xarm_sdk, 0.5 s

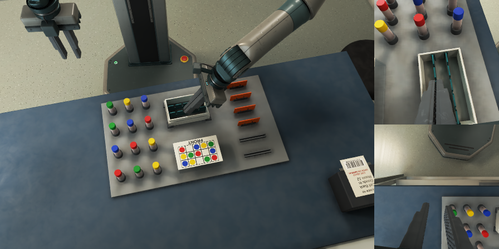R 463 -148 1054, 0 0 -100, 0 100 0, 28. L 559 184 849, 8 -50 -86, -99 -14 -1, 1. Base. Camera 1053 152 1791, -42 2 -91, 6 100 0
right.set_servo_cartesian([463.3, -148.2, 1053.8, -180.0, -0.1, -180.0])
right.set_gripper_position(188)
left.set_servo_cartesian([559.2, 184.5, 849.3, -179.6, -30.2, -81.9])
left.set_gripper_position(7)
base.move(0.0, 0.0, 0.0)

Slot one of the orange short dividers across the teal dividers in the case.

right.set_servo_cartesian([463.4, -148.2, 1053.8, -180.0, -0.1, -180.0])
left.set_servo_cartesian([559.2, 184.5, 850.9, -179.8, -29.8, -81.8])
left.set_gripper_position(113)
